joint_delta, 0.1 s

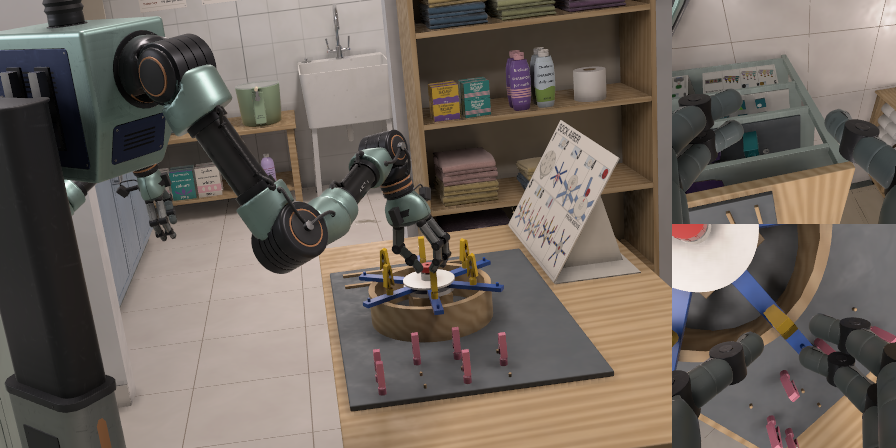R joints 2 29 106 16 -100 91, 451 -419 164, 13 -23 -97, 5 -97 24, 26, tips 0 -22 145, 12 24 147, -12 18 145. L joints -7 14 123 14 -101 -137, 418 278 175, 25 0 -97, 79 58 20, 54, tips 0 36 145, 12 -35 147, -12 -35 146. Torso joints 937. Base. Camera -915 -1379 789, 72 62 -30, 62 -78 -12

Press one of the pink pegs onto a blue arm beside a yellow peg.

R445574552579492549504t500498500i500501500m500505501 L499499501498500500501t500500500i500500500m500500500 B500500500
